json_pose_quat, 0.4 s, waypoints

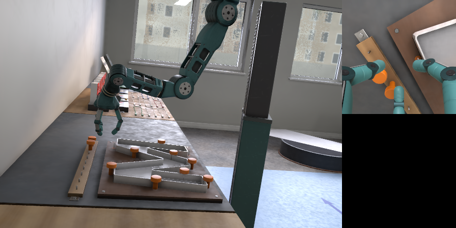R 469 188 80, -1 1 -100, -78 63 1, 52, tips 0 -35 152, 30 17 153, -29 17 152. Base. Camera -10 1415 422, 17 -97 -19, -98 -19 11
{"arm": {"position": [0.469, 0.188, 0.080], "rotation": [0.002, 0.432, -0.902, -0.005], "gripper": 0.052, "thumb": [0.000, -0.035, 0.152], "index": [0.030, 0.017, 0.153], "middle": [-0.029, 0.017, 0.152]}, "base": [0.000, 0.000, 0.000]}

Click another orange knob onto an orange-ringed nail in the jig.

{"arm": {"position": [0.513, 0.206, 0.074], "rotation": [-0.001, 0.411, -0.912, 0.000], "index": [0.030, 0.018, 0.152]}}
